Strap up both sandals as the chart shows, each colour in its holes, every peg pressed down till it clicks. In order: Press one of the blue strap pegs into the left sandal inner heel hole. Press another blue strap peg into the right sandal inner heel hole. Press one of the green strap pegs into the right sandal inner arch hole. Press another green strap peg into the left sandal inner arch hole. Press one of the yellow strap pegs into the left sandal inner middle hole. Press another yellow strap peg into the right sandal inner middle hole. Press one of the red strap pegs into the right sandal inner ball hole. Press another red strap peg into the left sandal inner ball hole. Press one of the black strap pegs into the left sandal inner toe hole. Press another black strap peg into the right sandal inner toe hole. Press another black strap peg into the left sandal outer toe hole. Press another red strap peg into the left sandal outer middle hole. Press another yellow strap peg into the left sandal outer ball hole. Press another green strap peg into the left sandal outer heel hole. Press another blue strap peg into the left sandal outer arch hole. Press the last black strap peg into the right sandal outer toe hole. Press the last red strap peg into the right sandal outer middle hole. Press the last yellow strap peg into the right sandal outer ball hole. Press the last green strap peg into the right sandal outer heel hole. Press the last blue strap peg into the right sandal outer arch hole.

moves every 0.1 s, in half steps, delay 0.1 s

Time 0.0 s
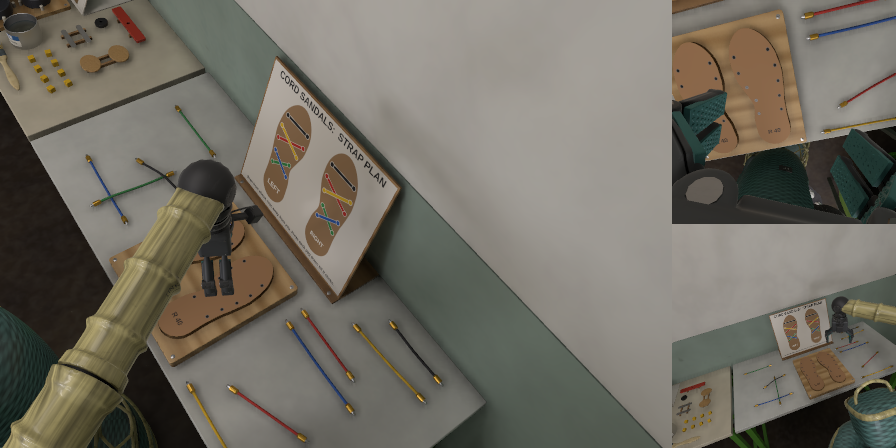C555 R463742390500600499512499401112e419693279

hold
R500496500
R500488500e500490500
R499480502e500478500
R499470502e500468500
R500462500e500462500
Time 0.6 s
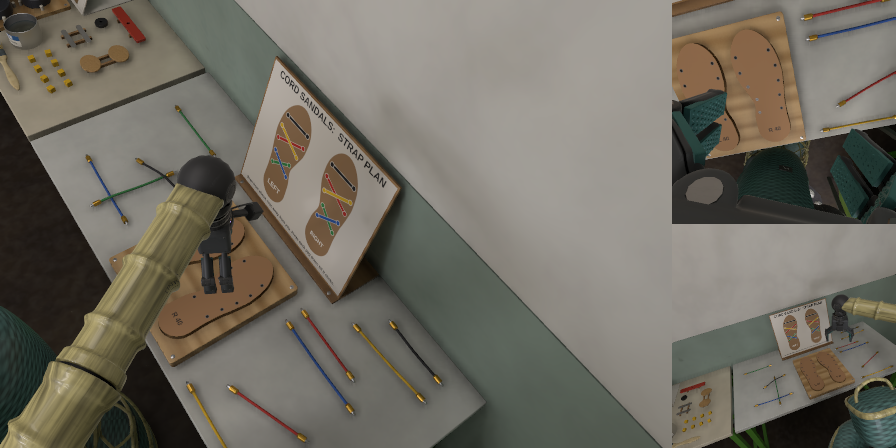C555 R463738390500600499512499401112e418689279

R500454500e498458499
R498446499e496456502
R499450502e497458501
R499458502e500460500
R500462500e500460500
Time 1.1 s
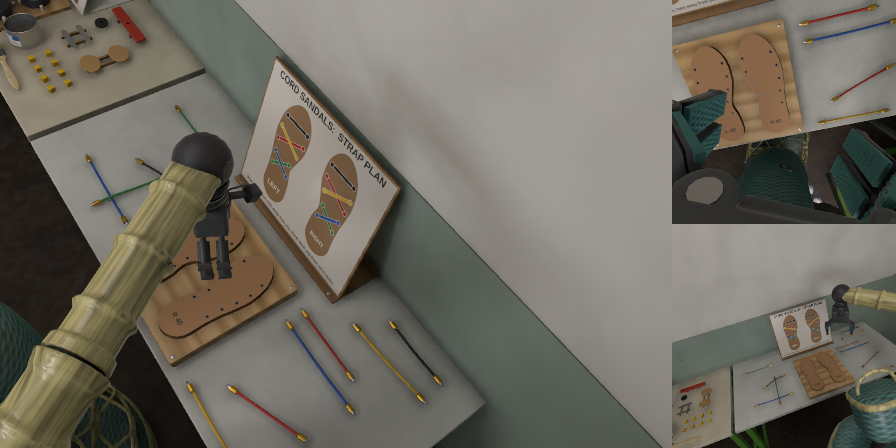C555 R463725390500600499512499401112e418678279

R500462500e500460500
R500460500e500460500
R500462500e500460500
R500460500e500460500
R499460502e500460500
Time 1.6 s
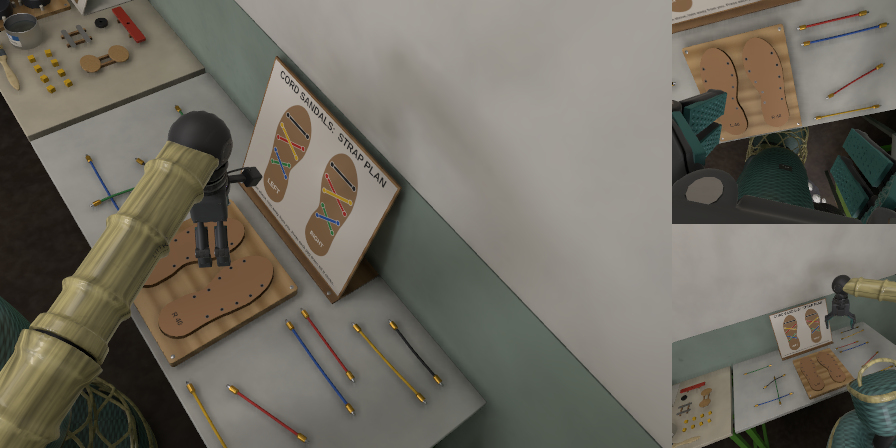C555 R463714389500600499512499401112e418667279

R499460502e500460500
R500462500e500460500
R500460500e500460500
R500460500e501460498
R499458502e500458500
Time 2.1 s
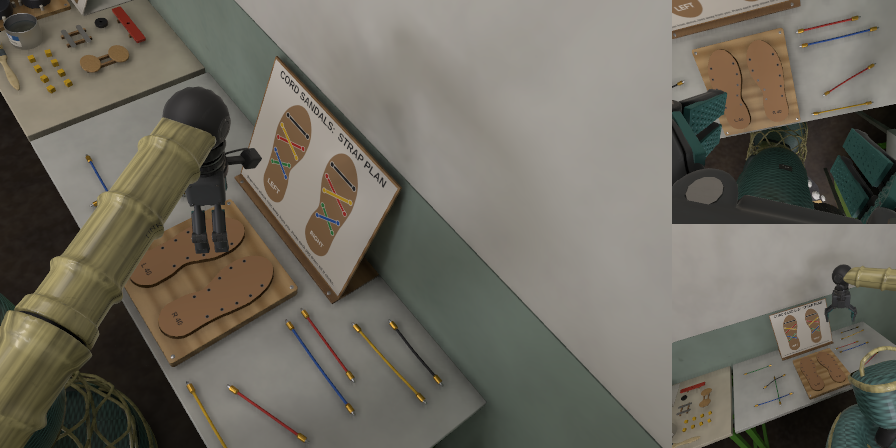C555 R463703390500600499512499401112e418656279

R499460502e500458500
R500458500e500458500
R500458500e500458500
R500458500e500458500
R498458499e500458500
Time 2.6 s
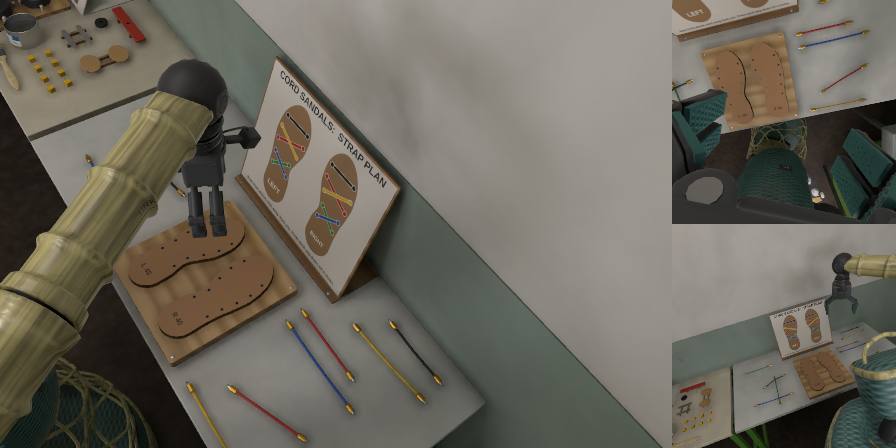C555 R463691390500600499512499401112e418644279

R500462500e501460498
R499470502e504462498
R499480502e504470498
R500490500
hold
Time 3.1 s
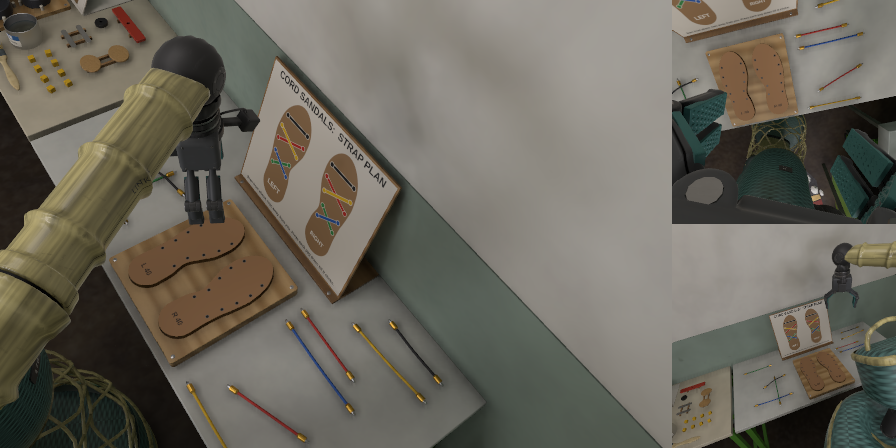C555 R463685390500600499512499401112e419635279

hold
hold
hold
B499500502
B496500511
B490500525
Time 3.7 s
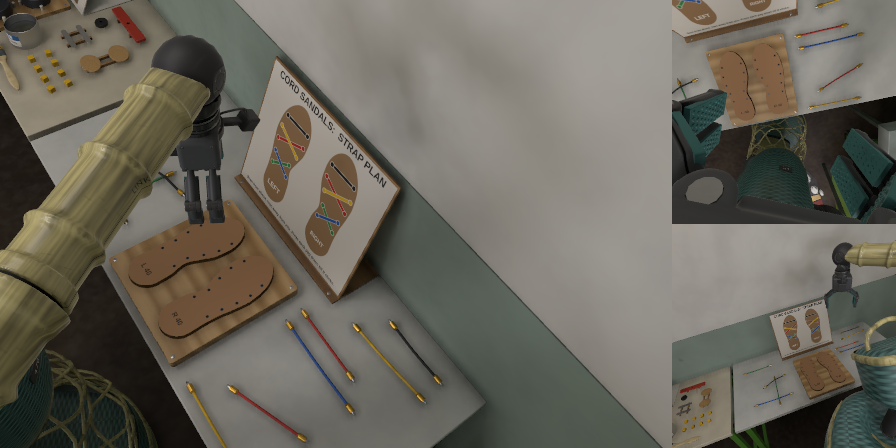C555 R462685390500600499512499401112e419636280

R497498505 B483499540
B478499553
R495498504 B474499562
B471498568
B470498571
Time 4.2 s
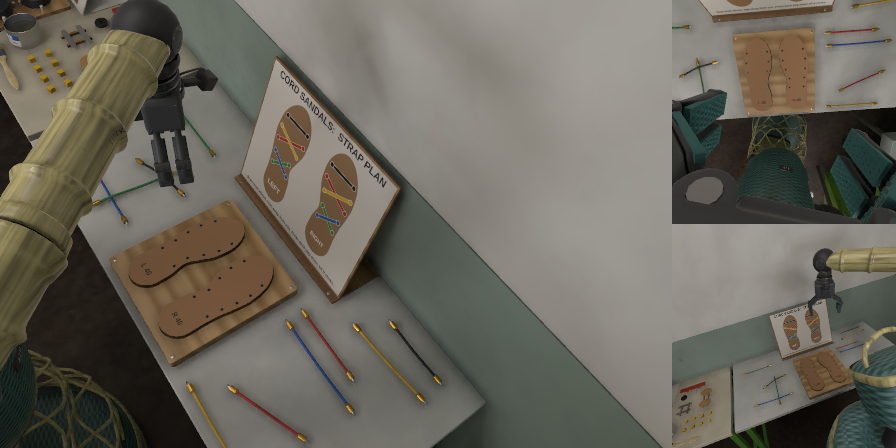C555 R441685412500600499530499405112e418636297

B471498568
B473498563
B477499554
B482499541
B488499528
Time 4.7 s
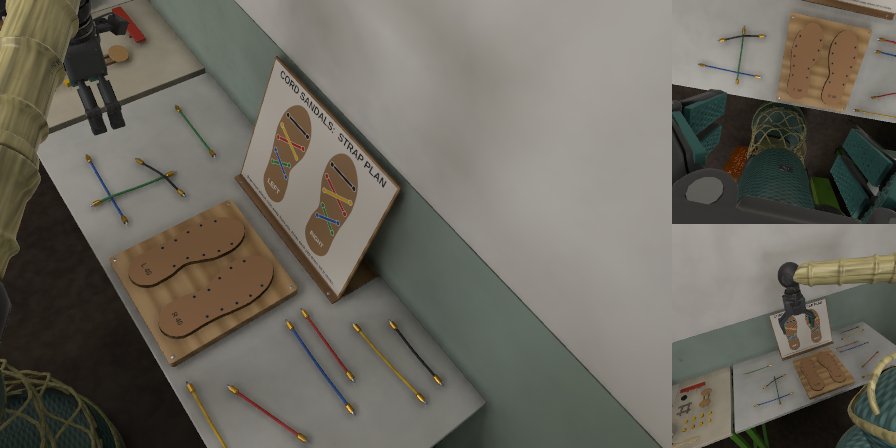C555 R408684433501600499552499414112e414636315

B495500513
R504500500
hold
hold
R497498499
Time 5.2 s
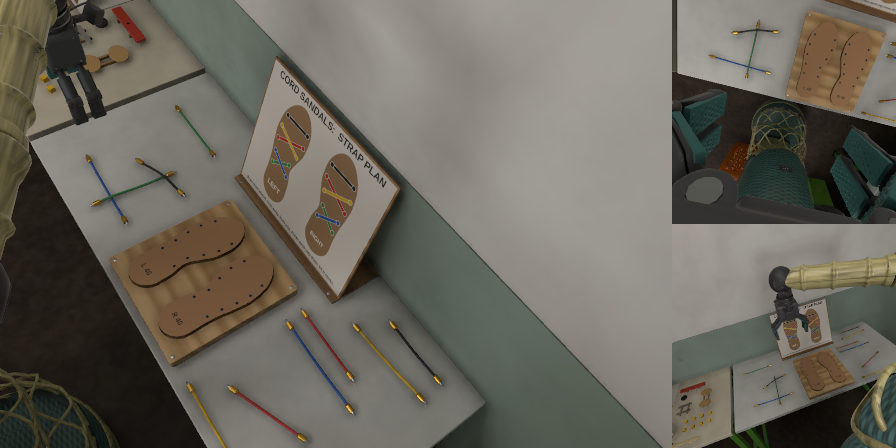C555 R404685435500600499555499416112e413636316

hold
hold
E493500
E471502
E439504
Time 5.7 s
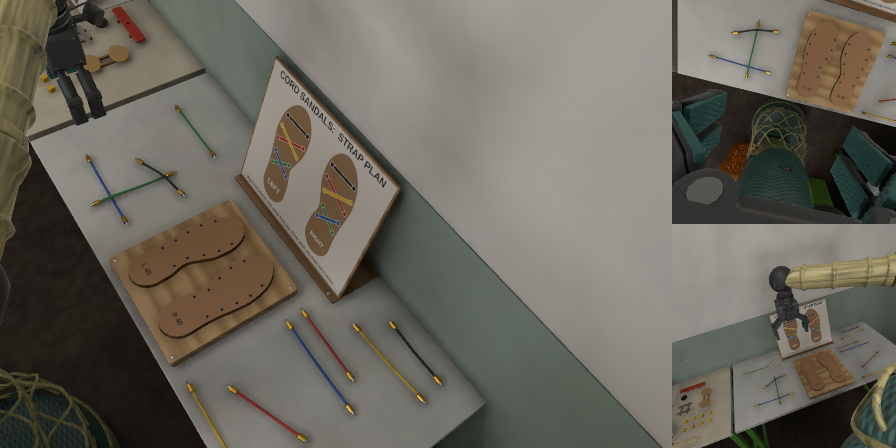C555 R404684435500600499555499416112e413636316

E412506
E402507
E413506
E442504
hold
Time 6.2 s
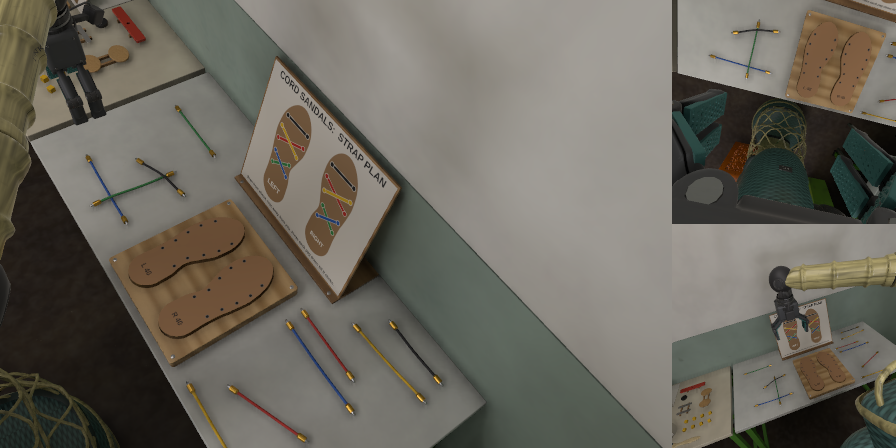C555 R404684435500600499555499416112e413636316

hold
hold
hold
hold
hold
R498514503500494500460
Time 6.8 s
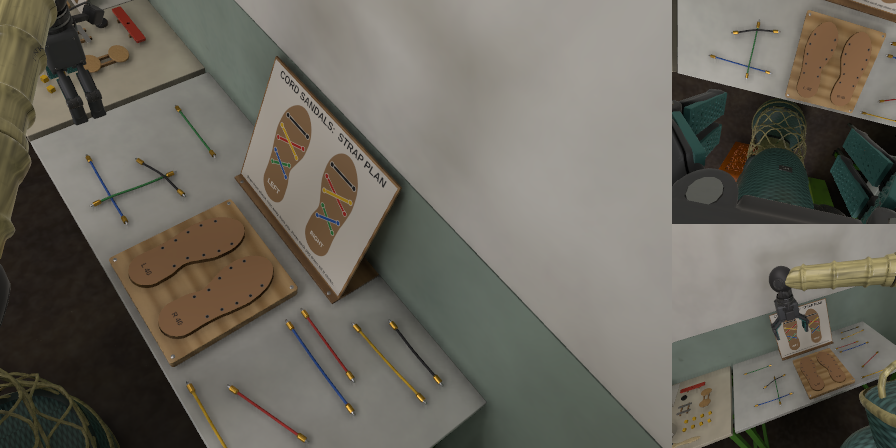C555 R404684435500600499555499416112e413636316

R495532509502484501460
R495560516502472501460
R493586519500462500460e544532524
R490606524500452500460e554542534
R488618528500446500465e556546540
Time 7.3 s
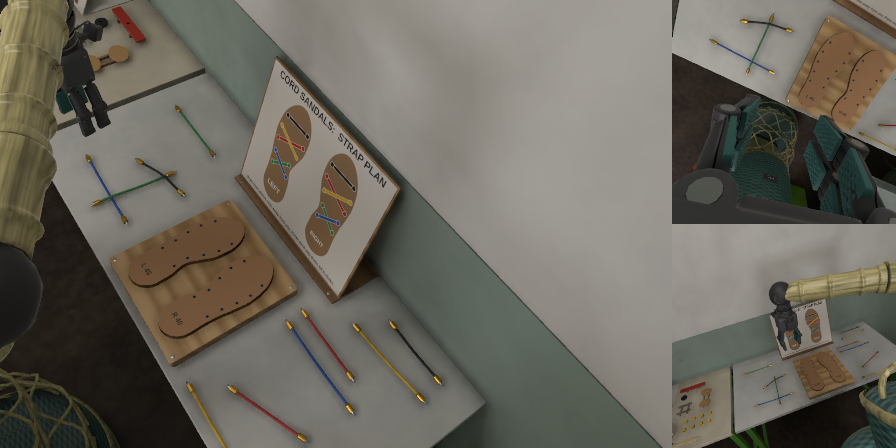C555 R402703439500600500577500436048e422642321

R487622527500444500500e554550543
R485624526502442501500e552556546
R485624526502442501500e551558548
R486624524501444498500e549560552
R484624523501444498500e546564552
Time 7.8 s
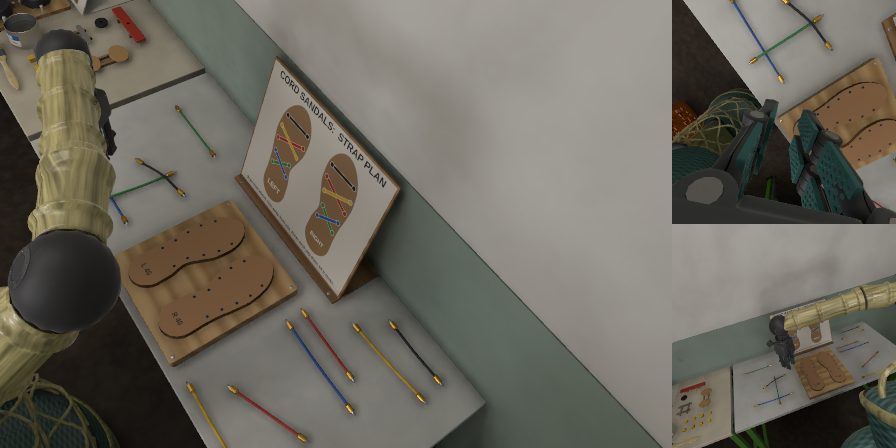C555 R398737446500600500599500485025e436657335

R483624520500442500500e541568552
R484622519502442501500e537570552
R484622519502444501500e533570554
R485618521500448500500e528570556
R487612522501454498500e522568554
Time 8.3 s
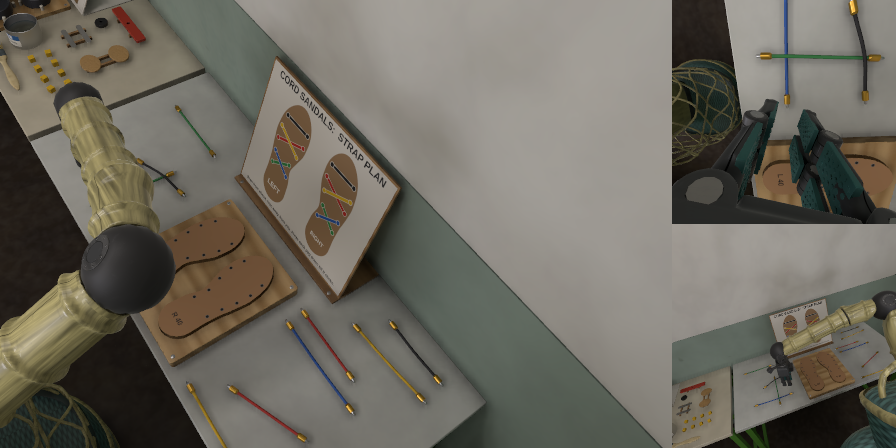C555 R394770452500600499592501538025e446677350

R489596523503466499500e515558546
R491574520502478501500e507544539
R493546517500488500500e500526528
R497526512e499516518
R499512506
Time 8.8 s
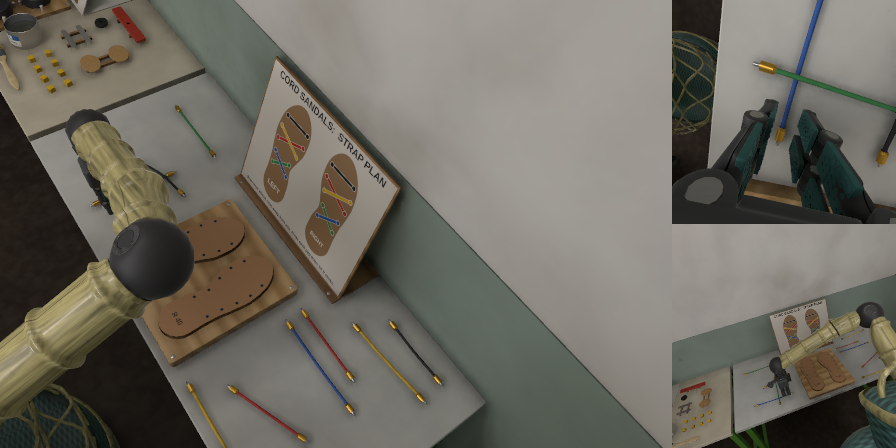C555 R392788457500600499583500556025e447687360

hold
hold
hold
hold
R501514498503498499500
R502528497
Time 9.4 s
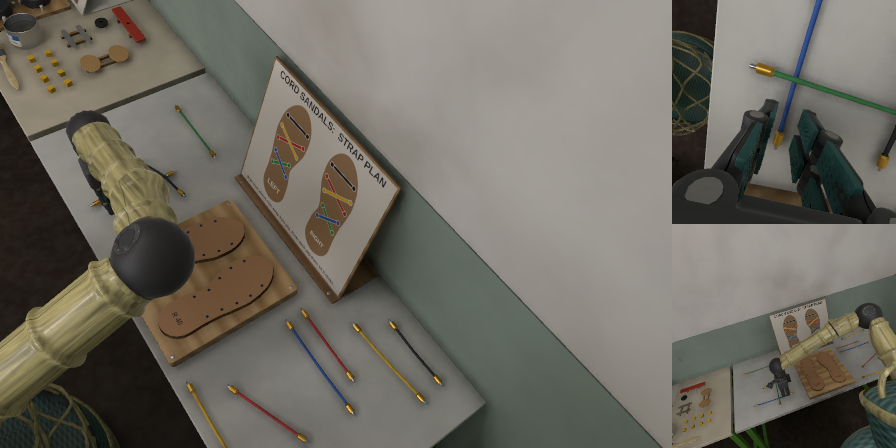C555 R392790457500600500583500556025e448688360

R502534497500498500500
R501530498
R500522500
R500512500500500500475e505512503
R500506500
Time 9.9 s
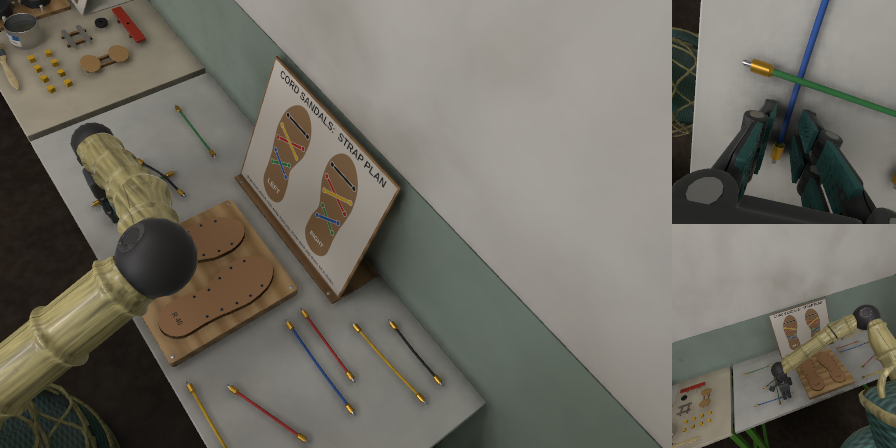C555 R392797456500600500582500557023e448691362

hold
hold
R500498500500498500500
R500488500500496500500
R498472499502492501500
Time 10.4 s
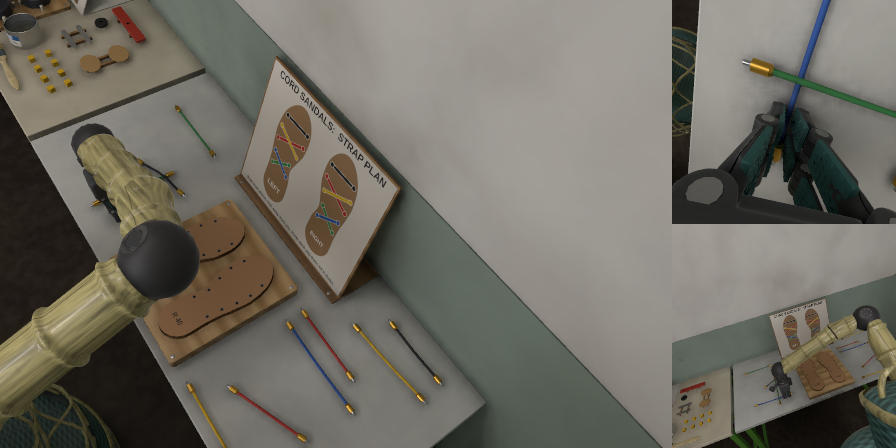C555 R392796456500600500582500558010e449691362

R498444496507488504500e513486466
R499418495513486510500e524486442
R498390492519484518500e538492420
R495374488525480524500e548506405
R495368481529476529500e556524396
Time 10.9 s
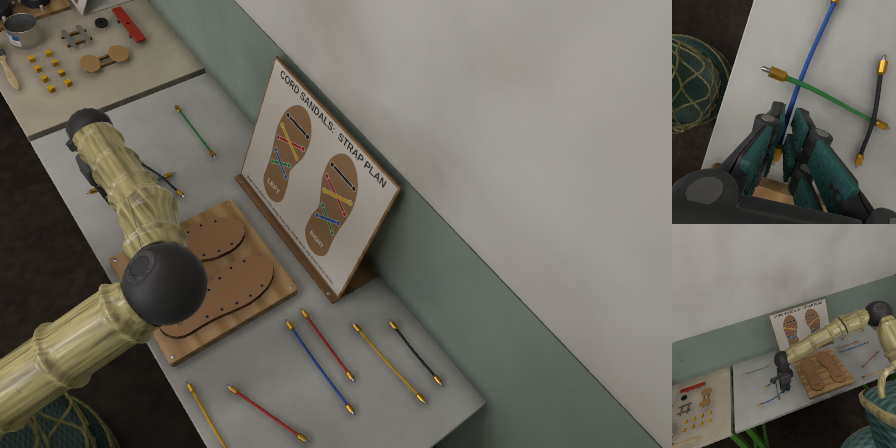C555 R391772455487598514572499569010e456688345

R497372473529474533500e559544395
R509390461531472539500e565572392
R524414451530472543500e569602390
R545450443529476545500e567630386
R559482435528478544500e557646387
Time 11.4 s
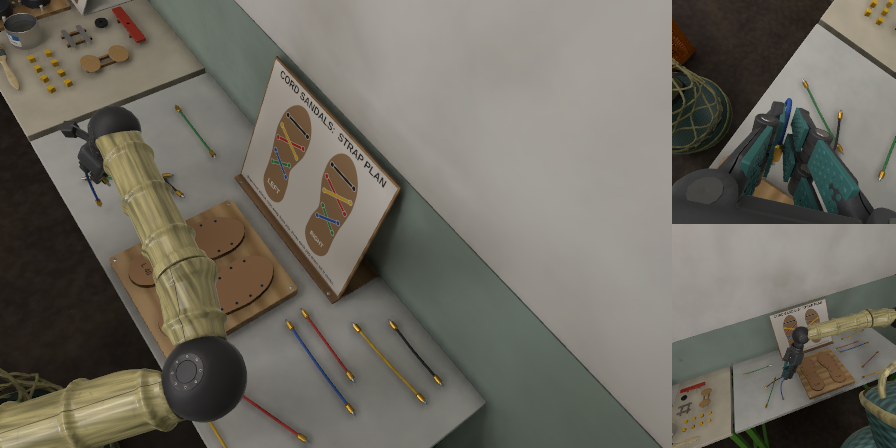C555 R395746443451580533554499584010e472709315

R562514434520482537500e541638399
R560538438512484528500e524612415
R552558447505486515500e513588434
R548570454501490505500e506566446
R549578459e503554448
